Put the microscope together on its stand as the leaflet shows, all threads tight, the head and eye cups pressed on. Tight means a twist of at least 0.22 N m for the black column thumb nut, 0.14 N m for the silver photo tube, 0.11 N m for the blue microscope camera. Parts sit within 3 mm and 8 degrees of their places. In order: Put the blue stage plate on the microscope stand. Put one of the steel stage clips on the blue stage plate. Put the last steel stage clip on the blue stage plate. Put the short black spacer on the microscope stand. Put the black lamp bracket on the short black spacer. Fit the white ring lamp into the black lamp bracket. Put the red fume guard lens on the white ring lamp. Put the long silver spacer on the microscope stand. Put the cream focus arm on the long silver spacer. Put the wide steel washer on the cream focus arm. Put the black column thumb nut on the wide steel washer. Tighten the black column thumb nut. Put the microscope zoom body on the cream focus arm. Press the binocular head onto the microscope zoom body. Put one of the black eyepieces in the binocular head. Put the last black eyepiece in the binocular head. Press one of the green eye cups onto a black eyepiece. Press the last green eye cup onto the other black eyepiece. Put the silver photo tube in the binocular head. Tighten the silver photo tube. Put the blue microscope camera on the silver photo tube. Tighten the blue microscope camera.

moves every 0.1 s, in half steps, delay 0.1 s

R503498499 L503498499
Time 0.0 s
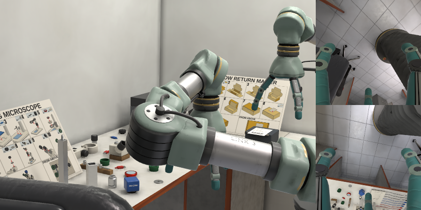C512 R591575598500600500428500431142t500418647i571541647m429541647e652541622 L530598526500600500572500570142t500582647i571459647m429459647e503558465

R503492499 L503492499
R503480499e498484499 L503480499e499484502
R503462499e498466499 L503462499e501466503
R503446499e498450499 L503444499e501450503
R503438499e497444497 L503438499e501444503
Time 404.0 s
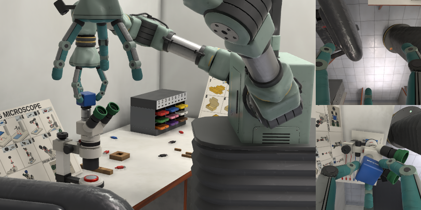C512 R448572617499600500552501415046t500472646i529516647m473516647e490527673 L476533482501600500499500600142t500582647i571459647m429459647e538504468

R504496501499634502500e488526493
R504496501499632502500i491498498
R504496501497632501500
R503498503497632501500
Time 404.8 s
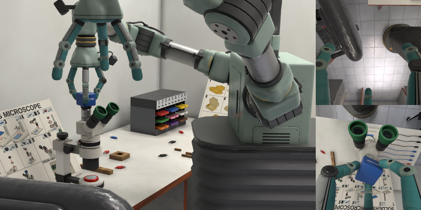C512 R448572617499600500418499443046t500472646i529516647m473516647e487534672 L476533482501600500499500600142t500582647i571459647m429459647e538504468

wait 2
Rt500502499
Rm508496497
hold
Rm509496497
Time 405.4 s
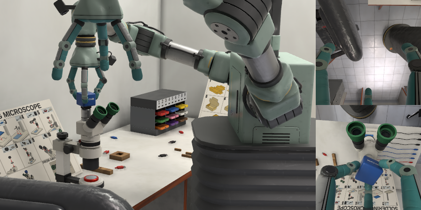C512 R448572617500600501417500444046t500472646i529517647m473515647e487534672 L476533482501600500499500600142t500582647i571459647m429459647e538504468

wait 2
Rt500501500i496499499m504498499
R504496501t500499500i499500500m500499500
Rt500498500i501501500m499501500
R504496501499492502500t500497500i502502500m498502500
R502498501500456500500t500496500i503502500m497502500
R502498501500414500500t500491500i507504500m493504500
R502500501501386498500t500489500m491506499
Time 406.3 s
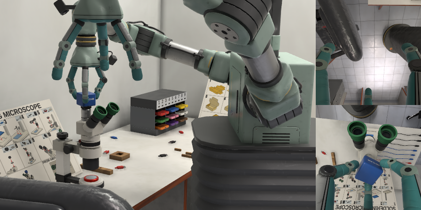C512 R448572617499600500422500438052t500469646i531518647m470517647e487534672 L476533482501600500499500600142t500582647i571459647m429459647e538504468

R504498501500376500500m492506499
R503498503502374501500m496504499
R502496505502374501500m499501500
R503496503502374501500m501499500
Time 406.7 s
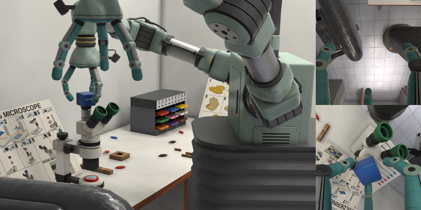C512 R448572617499600500483500401070t500458646i537521647m461522646e489530672 L476533482501600500499500600142t500582647i571459647m429459647e538504468

R503496503501374498500
R504498501501374498500t500499500
R501498503501374498500
R502498501500374500500e501492496
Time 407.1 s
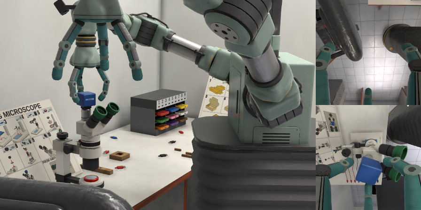C512 R448572617499600501558501418070t500458646i537521647m462522646e490526672 L476533482501600500499500600142t500582647i571459647m429459647e538504468

R501498503500372500500
R503498503500372500500
R503498503500374500500
R504498501502374501500
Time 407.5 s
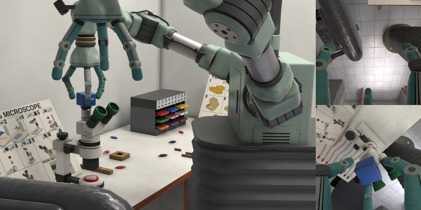C512 R448572617499600501599501484070t500457646i537521647m462522646e491523672 L476533482501600500499500600142t500582647i571459647m429459647e538504468

R504498501502374501500
R502496501502374501500
R502496501501374498500
R501498503501374498500
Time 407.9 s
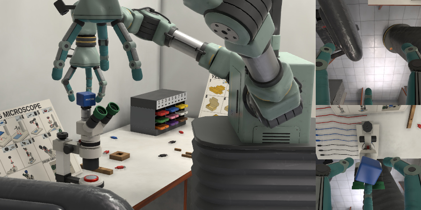C512 R448572617499600501582500558070t500457646i537521647m462522646e492521672 L476533482501600500499500600142t500582647i571459647m429459647e538504468

R503498503500372500500
R503498503500372500500
R503498503500374500500
R503498503501374498500
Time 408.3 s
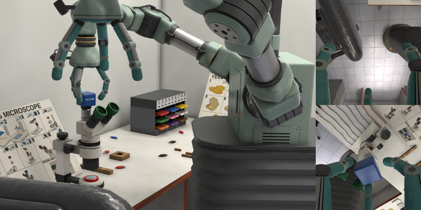C512 R448572617499600501517500599070t500457646i537521647m462522646e493518672 L476533482501600500499500600142t500582647i571459647m429459647e538504468

R501498503500382500500t500504500i496498499m503498500
R502498501500416500500m504498500
Rt500504501i495497500
R503498503t500504500i496498500m504498500
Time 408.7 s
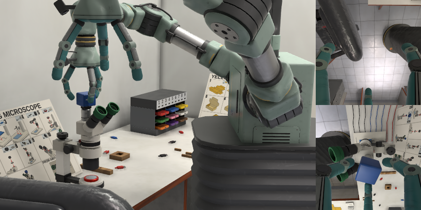C512 R448572617499600500448499586065t500460646i535520646m464521646e494517671 L476533482501600500499500600142t500582647i571459647m429459647e538504468

R503498503t500501500i498499500m502499500
Rt500505499i494496499m507496499
Rt500505500i496498500m504498500
Ri499500500m504498500
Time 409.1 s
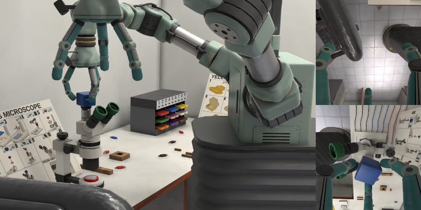C512 R448572617499600500444499583058t500463646i531518646m468519646e494517671 L476533482501600500499500600142t500582647i571459647m429459647e538504468

Rt500504500i501501500m503498500
Rt500504500m504498500
Rt500504500
Rt500504500m499500500
Rt500501500i498499500m501499500
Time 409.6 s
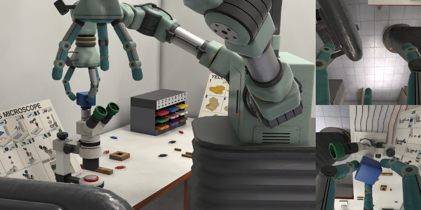C512 R448572617499600500444499583049t500471647i532518646m472516646e494517671 L476533482501600500499500600142t500582647i571459647m429459647e538504468

Rt500503499i493496499m506496499
Rt500504498i492496498m508496498
Rt500506498i493496498m508496498
R503498503500522500500
R503498503500564500500
R503498503499602502500
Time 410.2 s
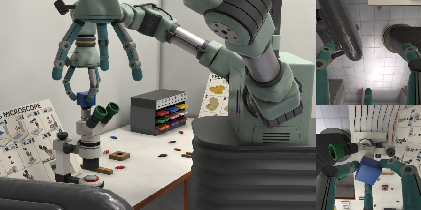C512 R448572617499600500450499587046t500471646i530517646m474515646e494517671 L476533482501600500499500600142t500582647i571459647m429459647e538504468

R503498503499622502500e492518499
R503498503499626502500
R501498503497628501500
R501496503497628501500
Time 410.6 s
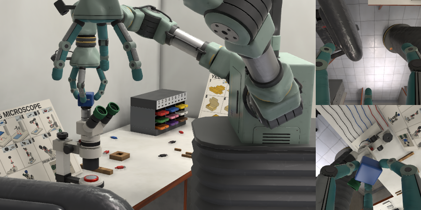C512 R448572617499600501521499598046t500471646i530516646m474515646e493519672 L476533482501600500499500600142t500582647i571459647m429459647e538504468

R503496503497628501500
R503496503500628500500
R504496501500626500500
R502496501499626502500
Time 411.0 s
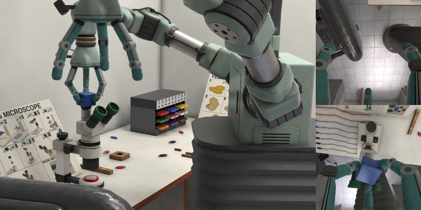C512 R448572617499600501585500553046t500472646i530516646m474515647e492521672 L476533482501600500499500600142t500582647i571459647m429459647e538504468

R503496503499626502500i493498499m507495498
R503496503497628501500
R503496503497628501500
R502496501499628502500
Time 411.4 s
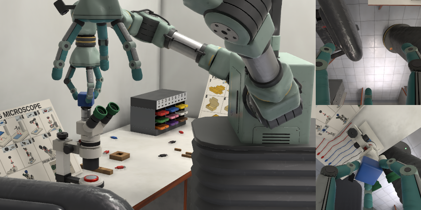C512 R448572617499600500598501478046t500472646i530517646m473515647e491523672 L476533482501600500499500600142t500582647i571459647m429459647e538504468

R504498501500626500500e489522496
R504498501500626500500
R504498501497626501500
R502498501499628502500
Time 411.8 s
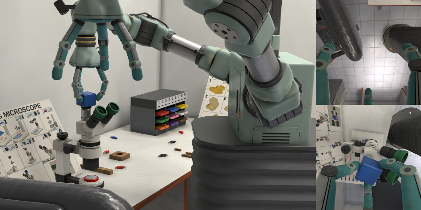C512 R448572617499600501554501416046t500472646i530517647m473515647e490526672 L476533482501600500499500600142t500582647i571459647m429459647e538504468

R503498503499628502500
R503498503499628502500
R503498503497626501500
R501498503497626501500
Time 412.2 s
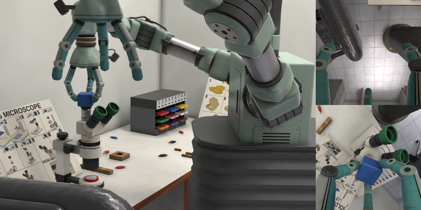C512 R448572617499600501478501403046t500472646i530517647m473514647e489529672 L476533482501600500499500600142t500582647i571459647m429459647e538504468

R501496503498626499500
R502496501500604500500
R502496501500562500500
hold
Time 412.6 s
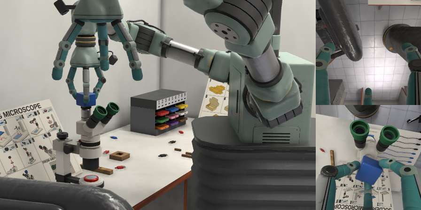C512 R448572617500600501419500441046t500472646i530517647m473514647e487533672 L476533482501600500499500600142t500582647i571459647m429459647e538504468

hold
Rt500504499m508497497
hold
R503498503t500502499i497499499m504498498
Rt500501500i499500500m500500501
Rt500499500i501501500m499501500
Rt500497500i502501500m498501500
R503500503500476500500t500496500i504502500m497502500
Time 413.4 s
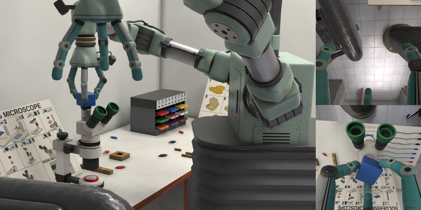C512 R448572617499600501417500445048t500471646i531517647m472515647e487533672 L476533482501600500499500600142t500582647i571459647m429459647e538504468

R503500503500436500500t500491500i507504500m493505500
R504498501500398500500t500489500i507505500m491506500
R504498501500378500500t500491500i504503500
R504498501500374500500i501501500e503486497
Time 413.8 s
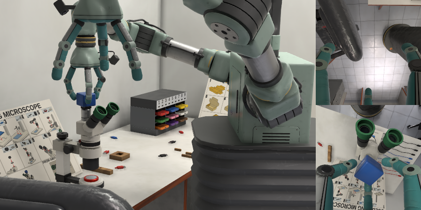C512 R448572617499600501438500421063t500463646i537520647m466519647e488532672 L475533482501600500499500600142t500582647i571459647m429459647e538504468

R501498503500374500500t500498500
R501498503502374501500m500501500
R501498503502374501500
R504498501502374501500
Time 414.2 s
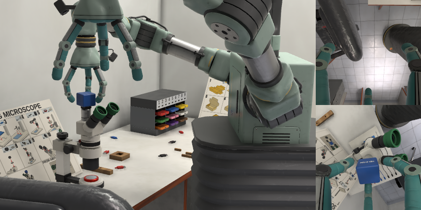C512 R448572617499600500512500401070t500458646i538522647m462521647e489529673 L476533482501600500499500600142t500582647i571459647m429459647e538504468

R504498501501374498500
R504496501501372498500
R501496503501372498500
R501498503500374500500
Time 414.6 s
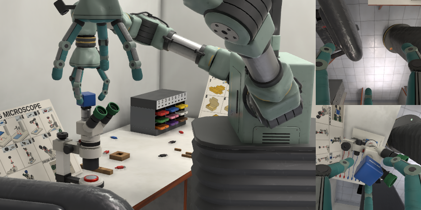C512 R448572617500600501578501438070t500458646i538521647m463522647e490525672 L476533482501600500499500600142t500582647i571459647m429459647e538504468

R503498503500374500500
R503498503502374501500
R503496503502374501500
R504496501500374500500
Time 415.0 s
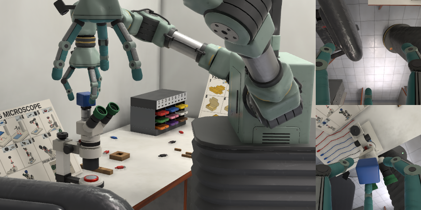C512 R448572617499600501599501512070t500458646i538521647m463522647e492522672 L476533482501600500499500600142t500582647i571459647m429459647e538504468

R504498501500374500500
R504498501500372500500
R503498503500372500500
R503498503503374499500
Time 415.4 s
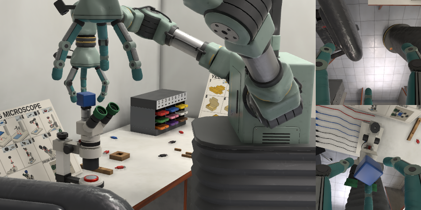C512 R448572617499600500562500578070t500458646i538521647m463522647e493519672 L476533482501600500499500600142t500582647i571459647m429459647e538504468

R503498503503374499500
R502498501500374500500
R502496501500374500500
R504496501500398500500t500505501i495498500m505497500
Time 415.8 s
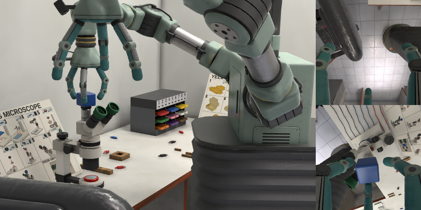C512 R448572617499600501488499599070t500458646i538521647m463522647e493517671 L476533482501600500499500600142t500582647i571459647m429459647e538504468

R503498503500438500500
Rt500505500i495498500
Rm503498499
Rt500506498i493496498m507496498
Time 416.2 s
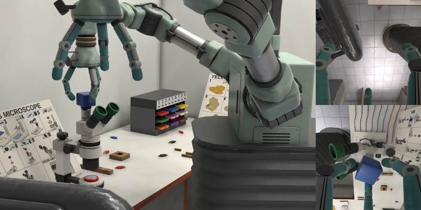C512 R448572617499600500445499583061t500462647i534520647m467519647e494517671 L476533482501600500499500600142t500582647i571459647m429459647e538504468

Rt500502499i498498499m503498499
Rt500505499i494496499m506496499
Rt500504500i494496499m505497499
Rt500505500i493496499m505497499
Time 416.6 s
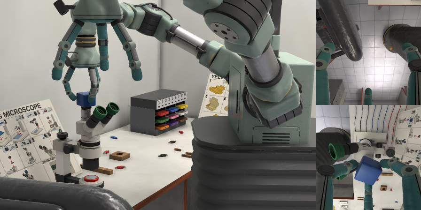C512 R448572617499600500445499583052t500466646i531518646m472516646e494517671 L475533482501600500499500600142t500582647i571459647m429459647e538504468

Rt500504500m505497499
Ri493497498
R504496501500508500500t500502499
R504498501500544500500e493512497
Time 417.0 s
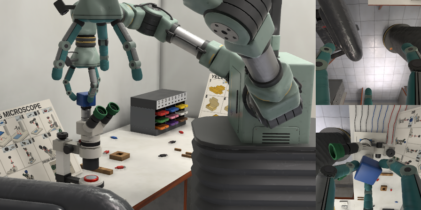C512 R448572617499600500445499584047t500470646i530516646m473515646e494517671 L476533482501600500499500600142t500582647i571459647m429459647e538504468

R504498501500584500500
R504498501499614502500
R504496501499624502500m505498499
R504496501499626502500
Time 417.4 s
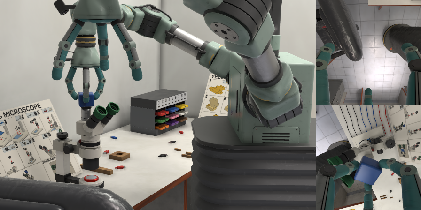C512 R448572617499600501493499600047t500470646i529516646m473515646e493518672 L476533482501600500499500600142t500582647i571459647m429459647e538504468

R504496501497626501500
R504496501497626501500
R504496501497626501500
R502496501500626500500
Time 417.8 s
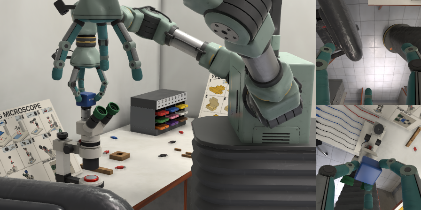C512 R448572617499600500565500576047t500470646i530516646m473515646e492520672 L476533482501600500499500600142t500582647i571459647m429459647e538504468

R502496501500628500500
R502496501499628502500
R502498501499626502500m506497498
R501498503499626502500e490522498
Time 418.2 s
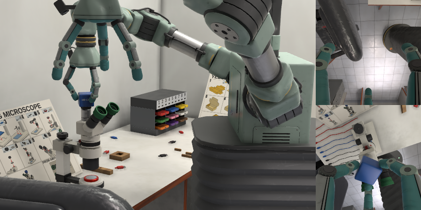C512 R448572617499600501600501507047t500470645i530516646m473516646e492521672 L476533482501600500499500600142t500582647i571459647m429459647e538504468

R503498503497626501500
R503498503497626501500
R503498503497626501500
R501498503500626500500i493498499
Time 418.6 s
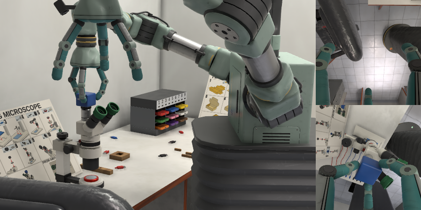C512 R448572617499600500576501435047t500470645i529516646m473515646e490525673 L476533482501600500499500600142t500582647i571459647m429459647e538504468

R501498503500626500500
R501498503498626499500
R503498503497628501500
R502498505497628501500
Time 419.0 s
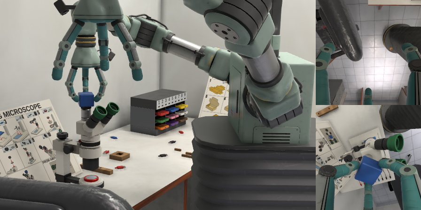C512 R448572617499600500509501400047t500470645i529516646m473515646e489528672 L476533482501600500499500600142t500582647i571459647m429459647e538504468

R503498503499626502500i493498498
R503498503500626500500
R503498503500618500500e490524492
R503498503500584500500t500501500
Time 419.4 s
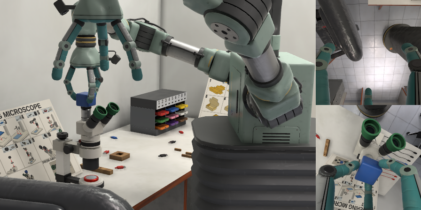C512 R448572617499600501436500424047t500471645i529516646m473516646e488531672 L476533482501600500499500600142t500582647i571459647m429459647e538504468

hold
R503496503
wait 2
Ri496499499m503499499
Rt500500499i499500500m501500500
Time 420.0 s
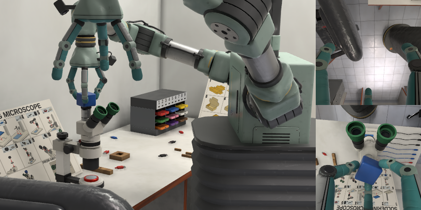C512 R448572617500600501418500443048t500471645i530517646m473516646e487533672 L476533482501600500499500600142t500582647i571459647m429459647e538504468

Rt500498500i501501500m499501500
R503498503499494502500t500497500i502501500m497501500
R504500501500456500500t500495501i503502500m496502500
R504500501500414500500t500491501i507504500m493504500
R502498501500384500500t500490501i506504500m493504500
R504498501500376500500i504503500m494504500
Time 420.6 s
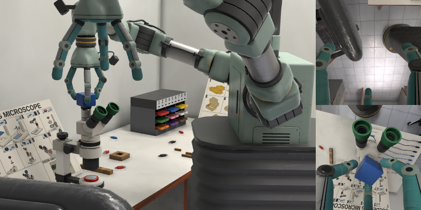C512 R448572617499600501433500426057t500465646i533519646m468518646e488532672 L476533482501600500499500600142t500582647i571459647m429459647e538504468

R504496501500374500500
R503496503503374499500t500498500
R501498503503374499500
R501498503503374499500
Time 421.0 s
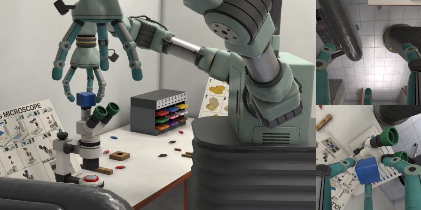C512 R448572617499600500504500400069t500458646i537521646m463521646e489528673 L476533482501600500499500600142t500582647i571459647m429459647e538504468

R503498503500374500500
R503496503500374500500
R503498503500374500500
R502498501501372498500
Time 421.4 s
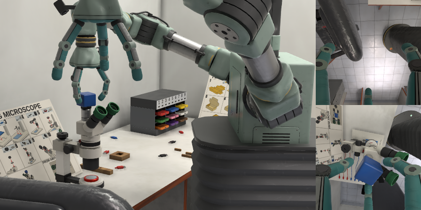C512 R448572617499600501573501432070t500457646i537521646m463521646e491525673 L476533482501600500499500600142t500582647i571459647m429459647e538504468

R502498501501372498500
R504498501501374498500e500496494
R503498503500374500500
R503498503500374500500
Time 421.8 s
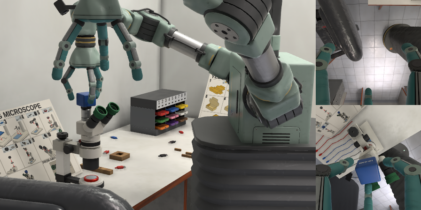C512 R448572617500600501600500504070t500457646i537521646m463521646e491522672 L476533482501600500499500600142t500582647i571459647m429459647e538504468

R503498503500374500500
R504498501500374500500
R504498501500374500500
R504496501502372501500
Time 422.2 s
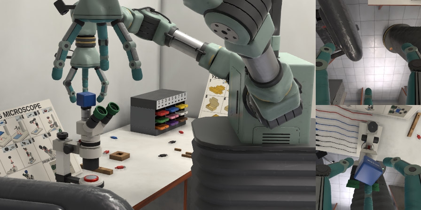C512 R448573617500600501568500573070t500457646i537521646m463521646e492520672 L476533482501600500499500600142t500582647i571459647m429459647e538504468

R504498501502372501500
R504498501500374500500
R502498501501374498500
R501498503500382500500t500504500i497498500m503498500
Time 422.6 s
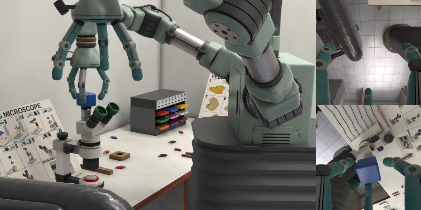C512 R448573617499600501496499600070t500457646i537521646m463521646e493518672 L476533482501600500499500600142t500582647i571459647m429459647e538504468

R503498503500416500500t500505500i496498500m504498500
R503498503i496498500
Rt500504500i496498500m504498500
Rt500502500m502499500
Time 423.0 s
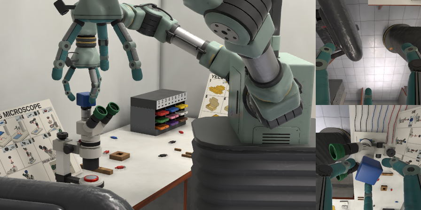C512 R448573617499600500444499583063t500461646i534520647m465520646e494517671 L476533482501600500499500600142t500582647i571459647m429459647e538504468

Rt500505499i493496499m507496499
Rt500505500i496497500m504498500
Ri501500500
Rt500504501i501501500m503498501
